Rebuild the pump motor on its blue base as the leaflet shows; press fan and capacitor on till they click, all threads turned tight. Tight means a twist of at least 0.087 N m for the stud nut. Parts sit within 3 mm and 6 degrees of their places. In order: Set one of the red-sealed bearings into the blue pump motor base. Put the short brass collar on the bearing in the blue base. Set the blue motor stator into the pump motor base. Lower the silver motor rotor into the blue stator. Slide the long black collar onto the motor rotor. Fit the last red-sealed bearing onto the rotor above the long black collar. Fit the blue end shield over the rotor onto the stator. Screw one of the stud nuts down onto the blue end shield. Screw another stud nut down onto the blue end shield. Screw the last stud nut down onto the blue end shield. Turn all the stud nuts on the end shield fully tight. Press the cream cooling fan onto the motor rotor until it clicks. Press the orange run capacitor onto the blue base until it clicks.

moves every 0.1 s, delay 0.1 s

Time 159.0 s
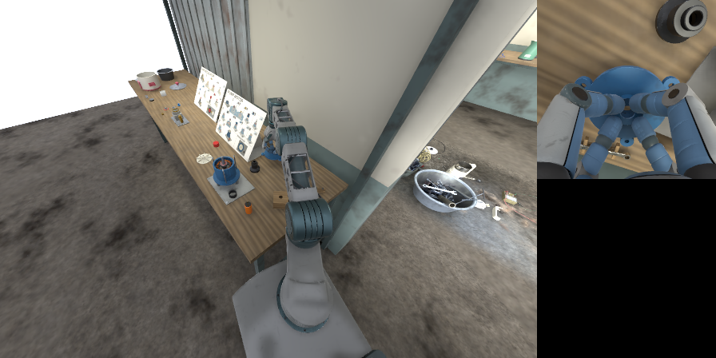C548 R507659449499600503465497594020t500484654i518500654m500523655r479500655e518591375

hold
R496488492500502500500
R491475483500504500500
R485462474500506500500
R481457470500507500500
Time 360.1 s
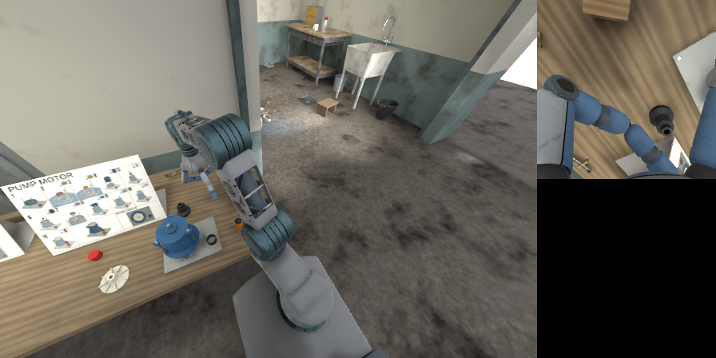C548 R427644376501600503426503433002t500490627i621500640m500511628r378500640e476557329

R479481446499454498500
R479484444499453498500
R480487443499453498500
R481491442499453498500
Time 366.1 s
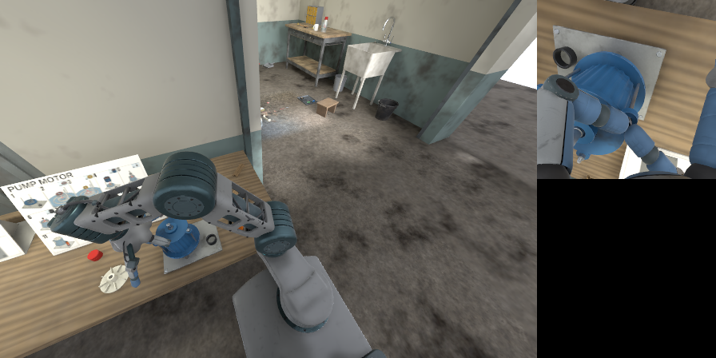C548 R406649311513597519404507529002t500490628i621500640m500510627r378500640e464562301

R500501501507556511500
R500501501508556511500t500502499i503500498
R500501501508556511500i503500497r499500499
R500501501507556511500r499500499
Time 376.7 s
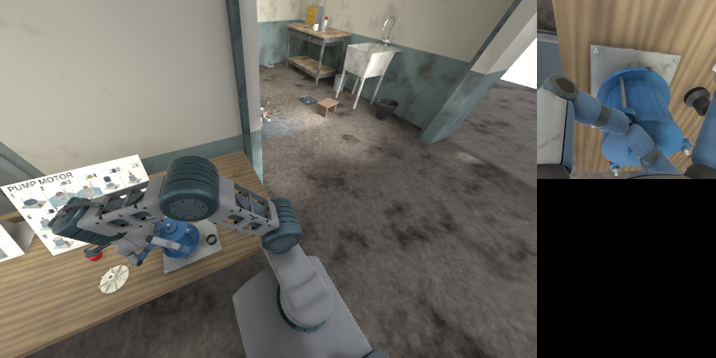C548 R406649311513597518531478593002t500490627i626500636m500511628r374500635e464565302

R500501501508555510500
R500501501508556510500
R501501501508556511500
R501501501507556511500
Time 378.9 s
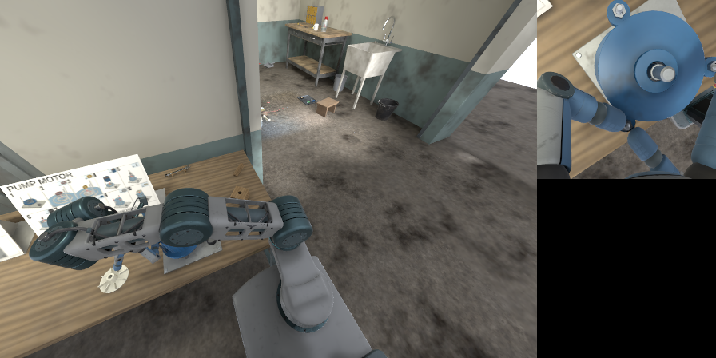C548 R406649311513597518560507420011t500485627i626500636m500515627r374500635e458583297

R501499500498488498500
R501498500495466493500i499500501
R501498500493450490500r501500501
R499498500493445490500
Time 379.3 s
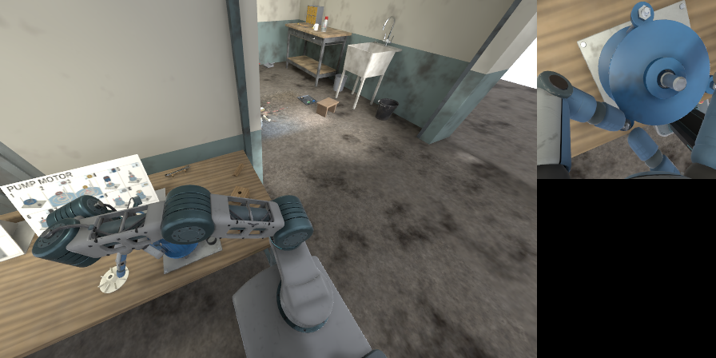C548 R406649311514597518582499443012t500485627i624500637m500516627r375500637e459581298

R500498500492444490500
R500498500492444490500
R500498500492444490500
R500499500492445490500
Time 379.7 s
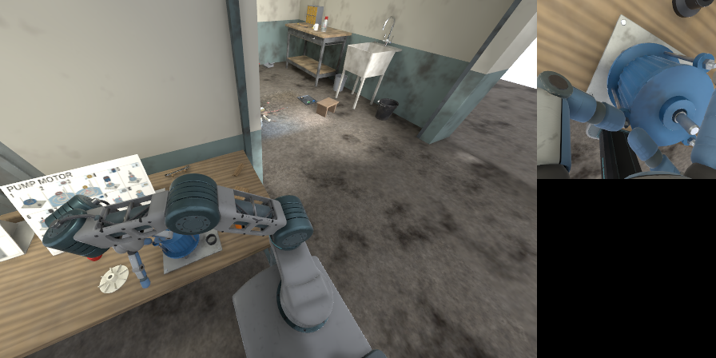C548 R406648311513597519596483521012t500485627i624500637m500516627r376500638e463575300

R500499500492445490500
R500499501492445490500
R500499500492445490500
R500500500492445490500
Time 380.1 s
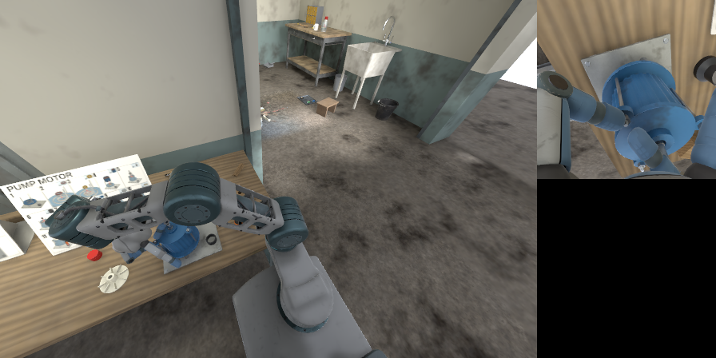C548 R406648311513597518547477585012t500485627i624500637m500516627r376500638e464569302

R500500500492444490500
R500500500493444490500
R500499500493445490500
R500499500493445489500
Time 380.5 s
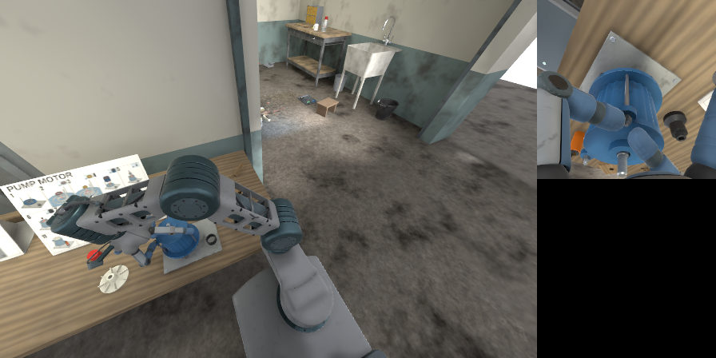C548 R406648311513597518466487593012t500485627i624500638m500516627r376500638e465565302

R500500501493444489500
R500500500492444489500
R500500500492444489500
R500500500493445490500
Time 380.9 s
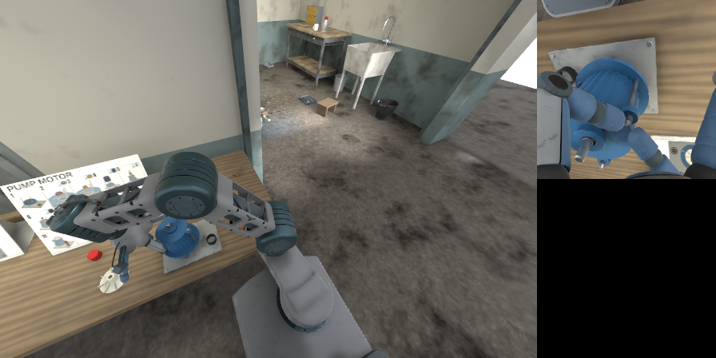C548 R406648311513597518408505539012t500485627i624500638m500516627r376500638e464562302

R500500500493444490500
R500500500493444489500
R500500500493444489500
R500500500493445489500
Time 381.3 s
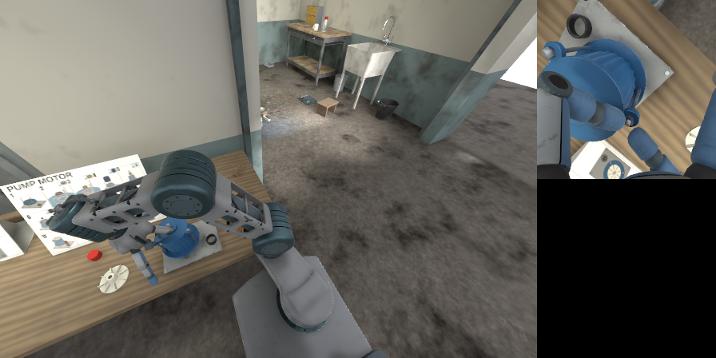C548 R406648311513597518411520459012t500485627i624500638m500516627r376500638e464561301

R501500500492444489500
R500501500492444490500
R500501500493444490500
R500501500493444490500
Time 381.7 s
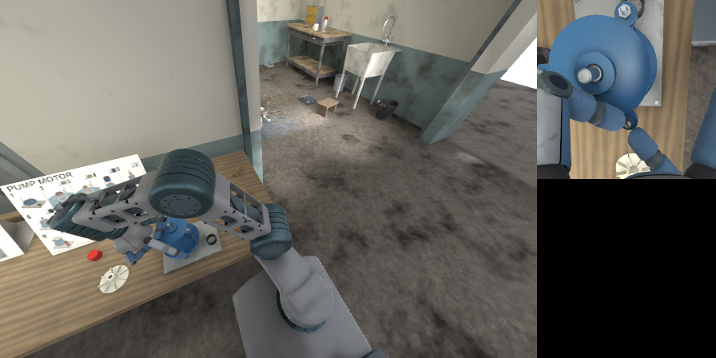C548 R406649311513598518472521406012t500485627i624500638m500516627r376500638e464560301

R500501500493444489500
R500502500493444489500
R500502500494457492500
R500500500497478496500
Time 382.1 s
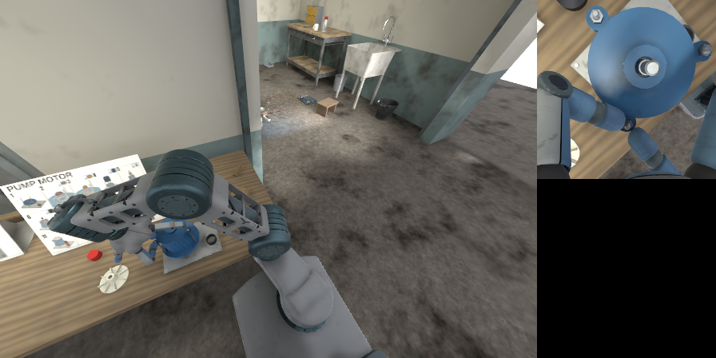C548 R406649311513597518551509414012t500485627i624500638m500516627r376500638e463560300

hold
hold
hold
Rt500505500m500495500
hold
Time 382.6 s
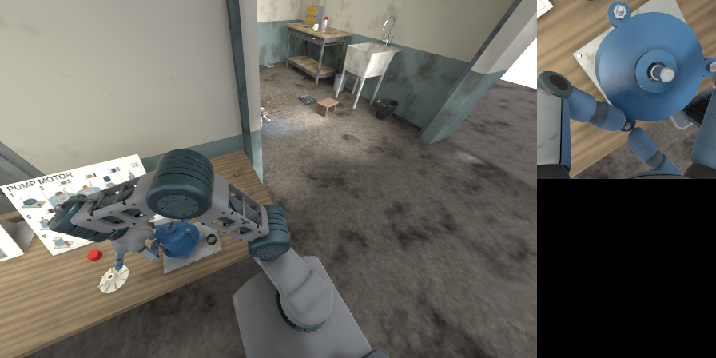C548 R406649311513597518560507420012t500485627i624500638m500516627r376500638e463560300

Rt500505500
Rt500505500m500495500
Rt500505500m500501500
R500501500t500501498i499500501m500497497r502500502
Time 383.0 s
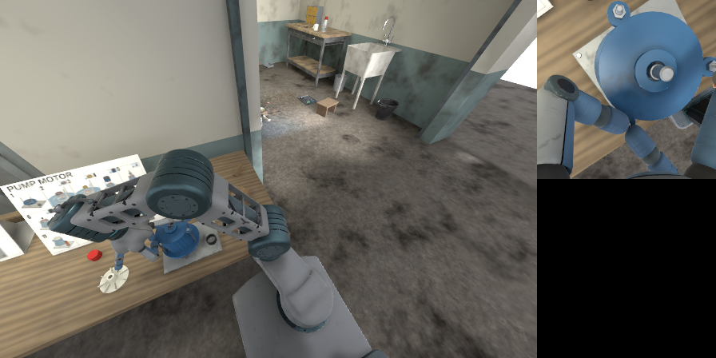C548 R406649311513597519560507420002t500490628i624500638m500511627r376500638e463560300

Ri498500502m500496496r504500503
Rt500501497i497500503m500495496r505500504
Rt500503497i496500504m500494496r505500504
Rt500504497i495500504
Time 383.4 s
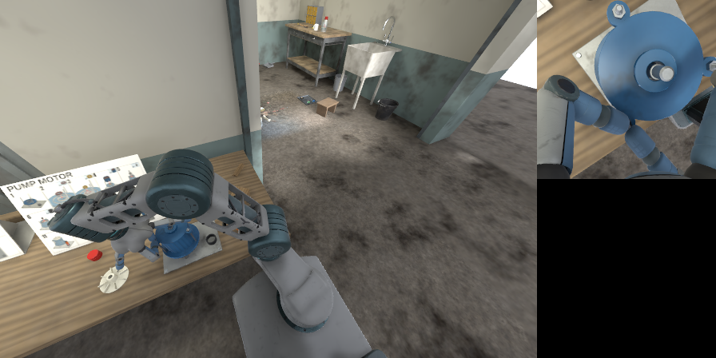C548 R406649311513597519560507420002t500490627i623500639m500511627r379500641e463560300

Ri493500505m500494496r503500503
Ri505500495r493500494
Ri508500493r492500493
hold
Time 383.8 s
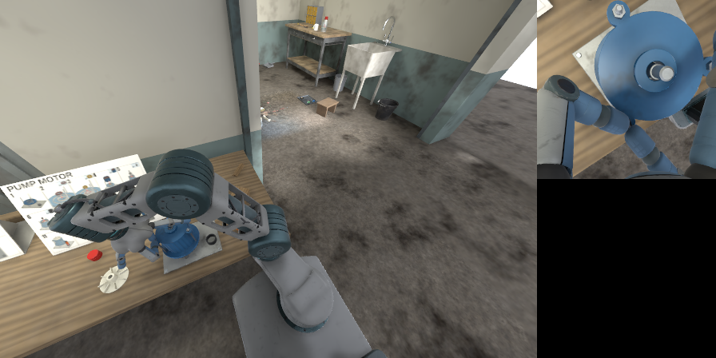C548 R406649311513597518560507420002t500490627i618500643m500511627r381500643e463560300

Ri504500496
hold
Rr499500499
hold
hold
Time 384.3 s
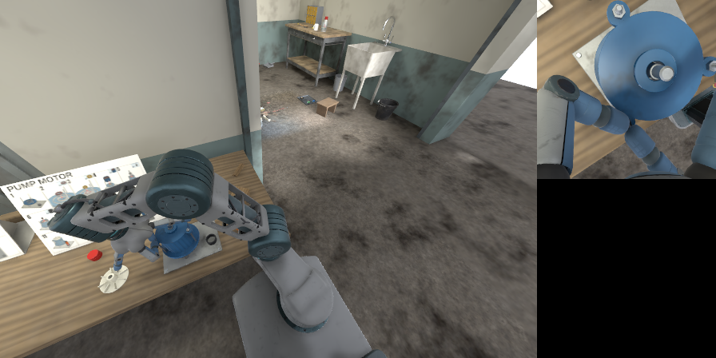C548 R406649311513597518560507420002t500490627i624500637m500511627r374500636e463560300

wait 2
R500501500503523504500
R500501500506545509500e501503503
R500501500508556511500
R500501500508557511500
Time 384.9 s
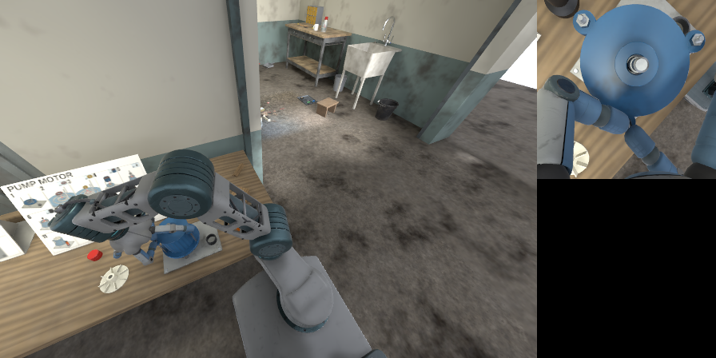C548 R406649311513597519522515404002t500490628i624500637m500511627r374500636e463560300

R500501500507557510500
R500501500507556510500
R500501500507556510500
R500501500508556510500
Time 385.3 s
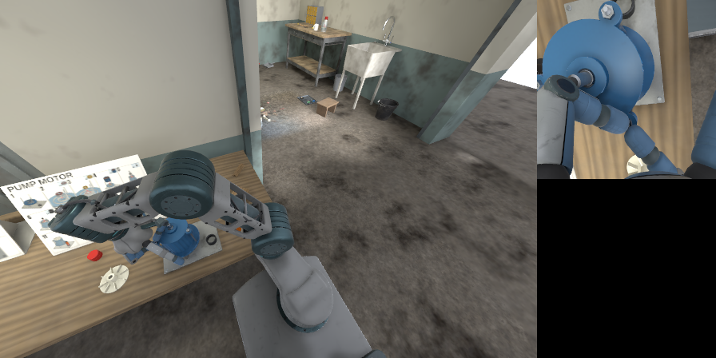C548 R406650311513597518442523421002t500490628i624500637m500511627r374500636e463561301

R500501500508555511500
R500501500508555511500e502504502
R500501500507556511500
R500501500507556510500
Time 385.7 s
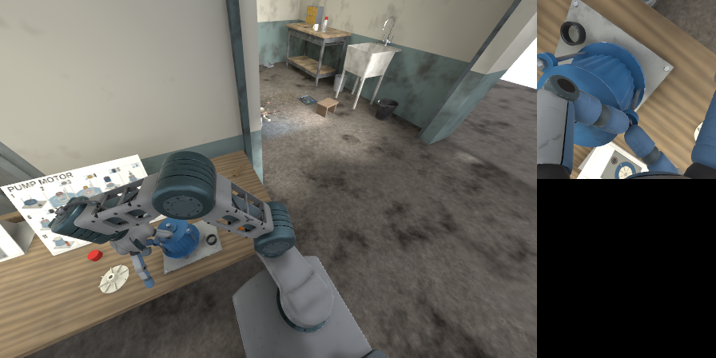C548 R406650311513597519402515491002t500490628i624500637m500511627r374500636e464562301

R500501500507556510500
R500501500507556511500
R500501501508556511500m500494495
R500501501508556510500
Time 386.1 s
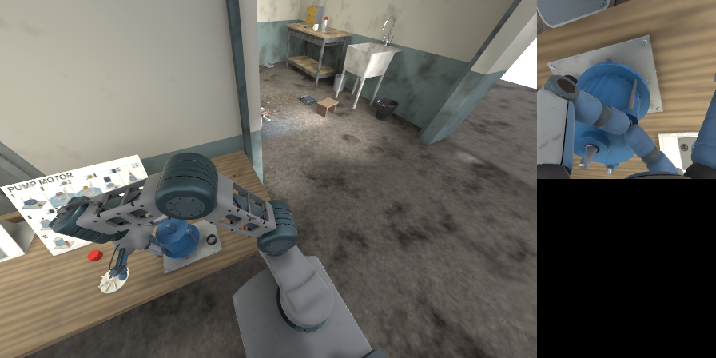C548 R406650311513597518426497567002t500490627i624500637m500511628r374500636e464563302

R500502501507556510500
R500501501507556511500e502509503
R500501501508556511500
R500501501508556511500
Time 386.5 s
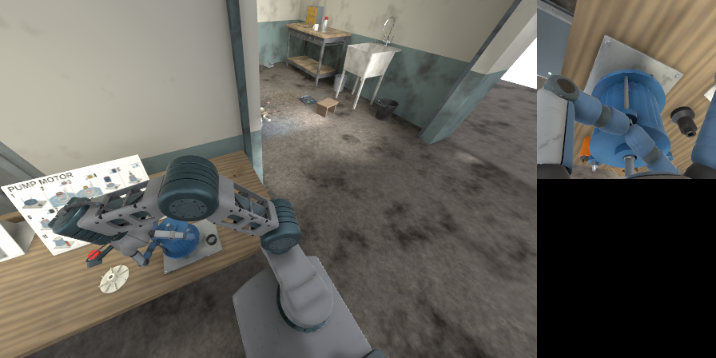C548 R406650311513597518499482598002t500490627i624500637m500511628r374500636e464565302

R500501501507556511500
R500501501507556511500
R501501501508556510500
R501501501508556510500
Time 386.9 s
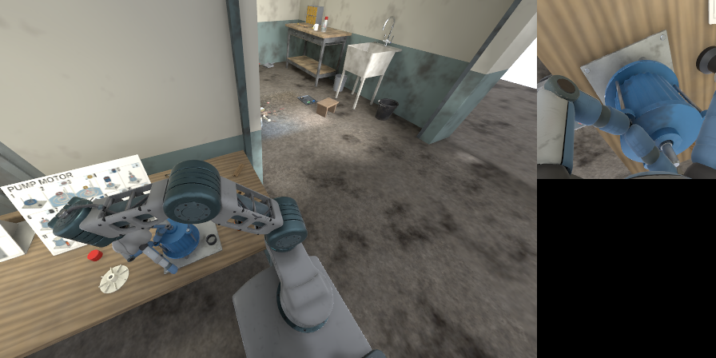C548 R405650311513597518573478565002t500490627i624500637m500511628r374500636e465568302

R501501501507556510500
R501501501507556511500
R501501501508556510500e494524494
R501501501508556510500
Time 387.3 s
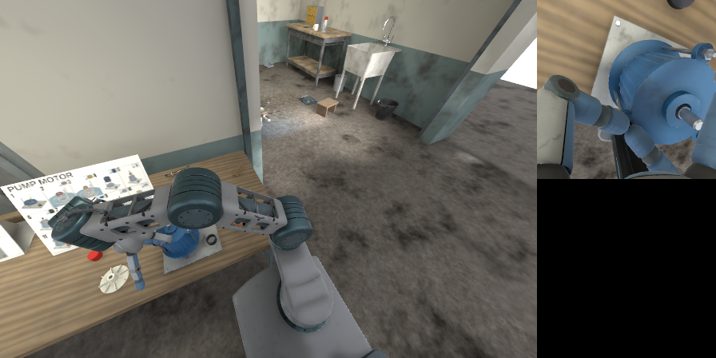C548 R406650311513598518599489489002t500490627i624500637m500511628r374500636e464572302

R500502500508556510500
R500502500508552510500
R500502500505533506500m500494496
R500502500502513502500t500505495m500495496
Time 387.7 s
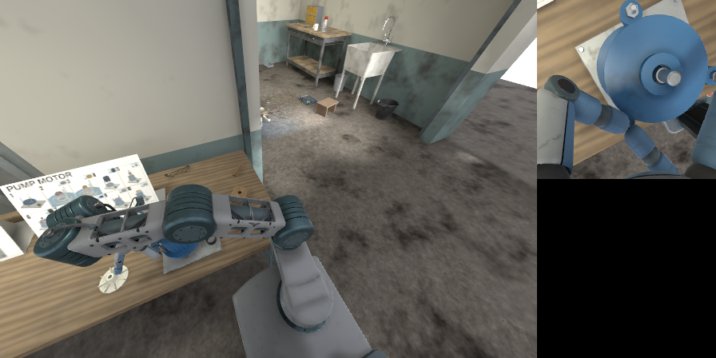C548 R406649311512598518563507423002t500490628i624500637m500511627r374500636e460581298

Rm500495497
R500501500
hold
Rt500503498i501500499m500497499
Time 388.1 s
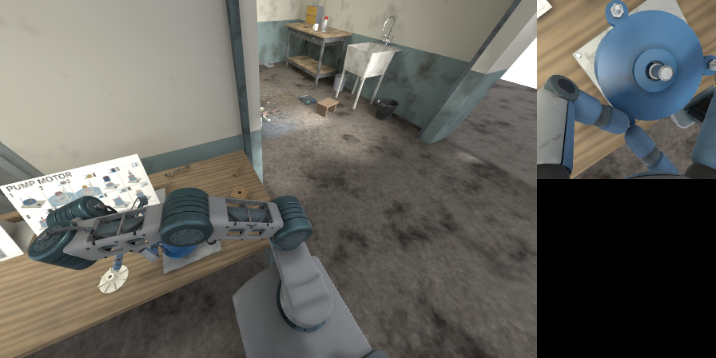C548 R406649311513597518559507420002t500490628i624500637m500511627r374500636e458582297

Rt500500499i501500500m500500499
Rt500498500i501500500m500502500
Rt500495500i499500500m500505500
Ri500500499
Rt500496500i500500499m500502500
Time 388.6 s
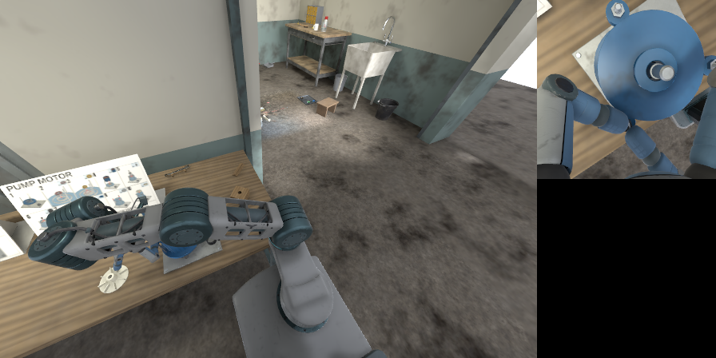C548 R406649311513597518559507420006t500488627i625500637m500513627r374500636e458583297

Ri500500501r501500501
hold
R500499500498488498500m500500501r502500502
R500499500495466493500
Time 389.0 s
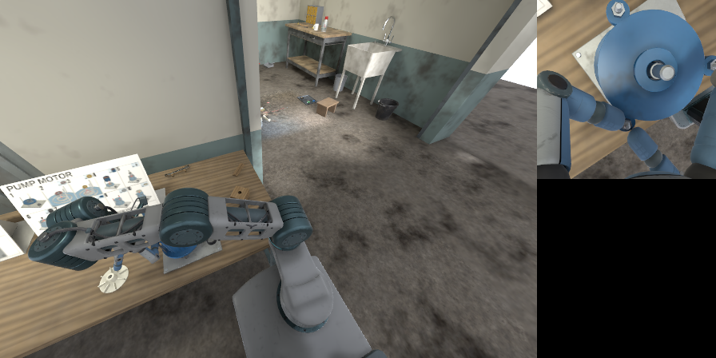C548 R406649311513597519560507420012t500484627i624500638m500515627r375500636e458583297

R501498500493450490500
R500498500492444490500
R500498500492444490500
R500498500492445490500
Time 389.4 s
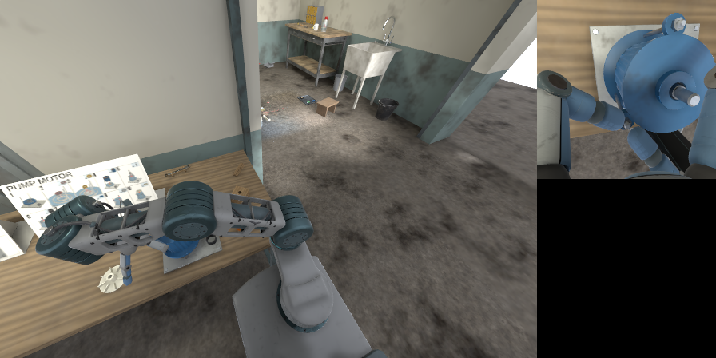C548 R406649311514597518595492470012t500484627i624500638m500515628r376500638e461578299

R500498500492445490500
R500498500492444490500
R500499501492445490500
R500500500492445490500
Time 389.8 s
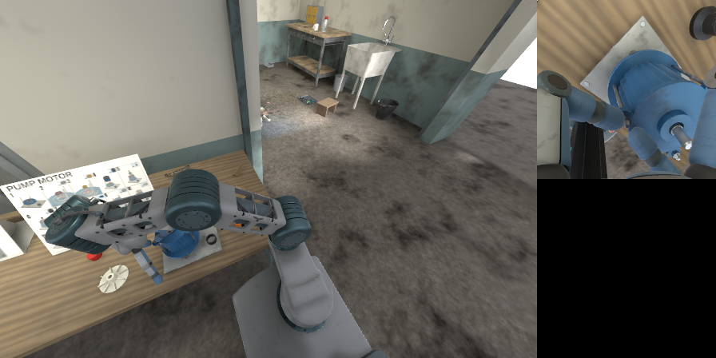C548 R406648311514597518584479550012t500484627i624500638m500515628r376500638e464572301

R500500500492445490500
R500499500492444490500
R500499500492444490500
R500500500493445490500
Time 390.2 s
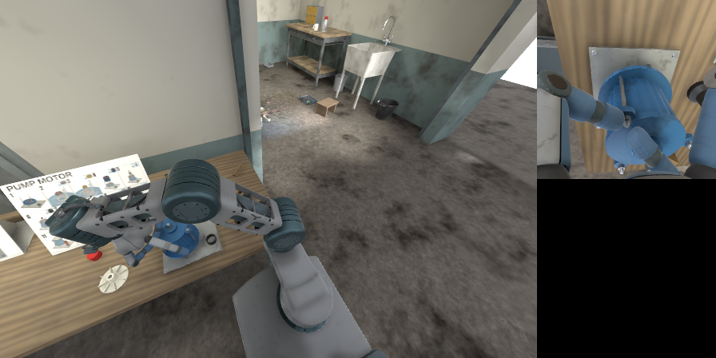C548 R406648311513597518517480596012t500484627i624500638m500515628r376500638e464566302

R500500501493445490500
R500500500493444489500
R500499500492444489500
R500500500492445489500
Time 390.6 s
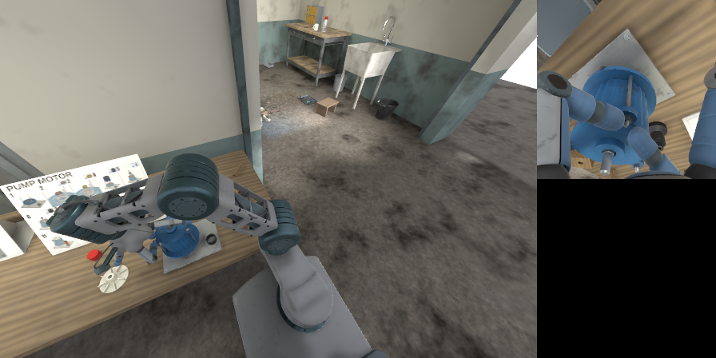C548 R406648311513597519439493579012t500484627i624500638m500515628r376500638e464563302

R500500500493445490500
R500500500493444490500
R500500500493444489500
R500500500493444489500
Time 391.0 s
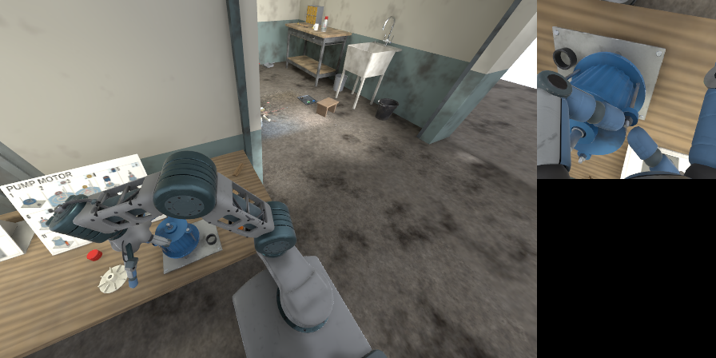C548 R406648311513597518401511510012t500484627i624500638m500515628r376500638e464561301

R500500500492444489500
R500499500492444490500
R500500500493444490500
R501501500493444490500
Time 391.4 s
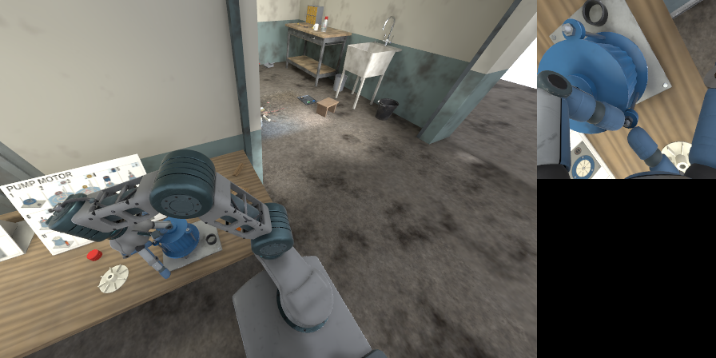C548 R406648311513598518428522434012t500484627i624500638m500515628r376500638e464560301

R500501500493444489500
R500501500493445489500
R500502500493445490500
R500502500493444490500
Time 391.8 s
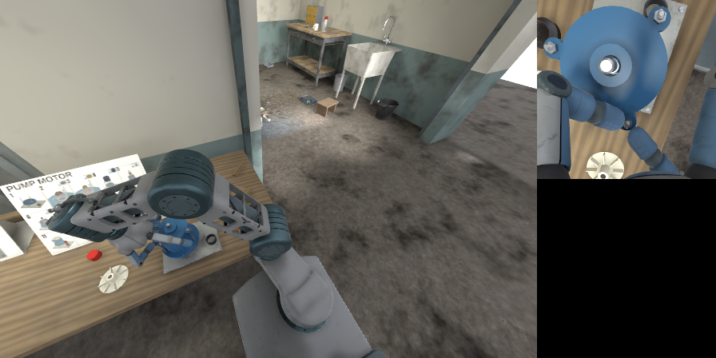C548 R406649311513597518503518402012t500484627i624500638m500515628r376500638e463560300

R501501500494456492500
R500500500497478496500
R500500500499494499500
hold
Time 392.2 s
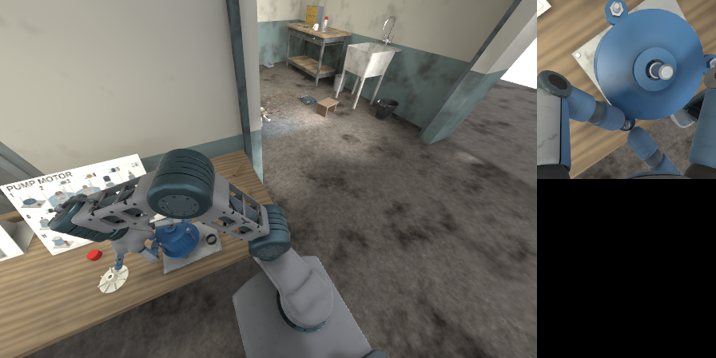C548 R406649311513597518560507420012t500484627i624500638m500515628r376500638e463560300

hold
Rt500505500m500495500
hold
Rt500505500m500495500
Rt500505500m500495500
